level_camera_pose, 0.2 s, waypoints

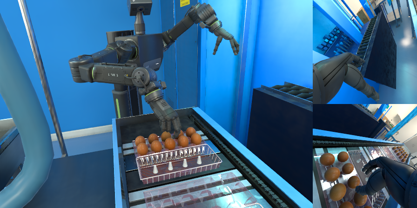R 22 332 590, -2 100 5, 68 5 -74, 42, tips 13 12 105, 20 67 105, 5 66 106, -9 34 56, -18 33 50. L 316 131 955, 0 100 0, -85 0 53, 81, tips 13 10 103, 18 -89 104, 3 -90 105, -11 -90 102, -24 -88 86. Camera 420, -2 36 93, 100 7 0
R505583397498600505568505426042t500500500i500500500m500500500r500500500l500500500 L579533489500600500415500553081t500500500i500500500m500500500r500500500l500500500

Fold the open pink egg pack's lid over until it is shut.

R508584388497600508551508415041l500500499
